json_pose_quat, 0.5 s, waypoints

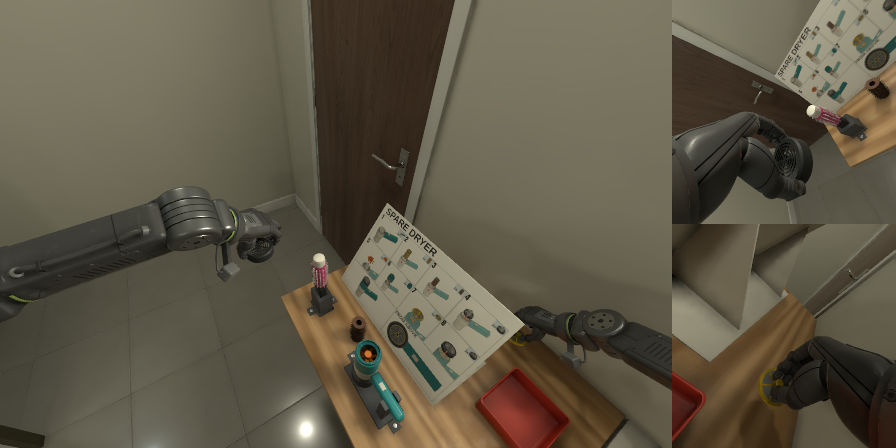R 445 -467 75, 0 -1 -100, 87 50 0, 6, tips 13 29 104, 20 47 105, 5 48 105, -8 33 51, -18 33 46. L 501 159 342, 24 23 -94, -69 73 0, 52, tips 11 -6 104, 20 -71 106, 5 -71 105, -8 -36 47, -18 -35 42. Base. Camera 136 -1 759, 72 1 -69, 1 -100 0
{"right": {"position": [0.445, -0.467, 0.075], "rotation": [0.002, 0.500, 0.866, -0.002], "gripper": 0.006, "thumb": [0.013, 0.029, 0.104], "index": [0.020, 0.047, 0.105], "middle": [0.005, 0.048, 0.105], "ring": [-0.008, 0.033, 0.051], "little": [-0.018, 0.033, 0.046]}, "left": {"position": [0.501, 0.159, 0.342], "rotation": [0.156, -0.364, 0.916, 0.062], "gripper": 0.052, "thumb": [0.011, -0.006, 0.104], "index": [0.020, -0.071, 0.106], "middle": [0.005, -0.071, 0.105], "ring": [-0.008, -0.036, 0.047], "little": [-0.018, -0.035, 0.042]}, "base": [0.000, 0.000, 0.000]}

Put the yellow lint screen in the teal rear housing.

{"right": {"position": [0.500, -0.414, 0.181], "rotation": [0.000, 0.426, 0.904, 0.001], "gripper": 0.000, "thumb": [0.013, 0.035, 0.102], "index": [0.019, 0.043, 0.104], "middle": [0.005, 0.044, 0.104], "ring": [-0.008, 0.035, 0.049], "little": [-0.018, 0.035, 0.044]}, "left": {"rotation": [0.155, -0.364, 0.916, 0.061], "gripper": 0.038, "thumb": [0.013, -0.026, 0.102], "index": [0.019, -0.062, 0.105], "middle": [0.005, -0.061, 0.104], "ring": [-0.009, -0.036, 0.047]}}
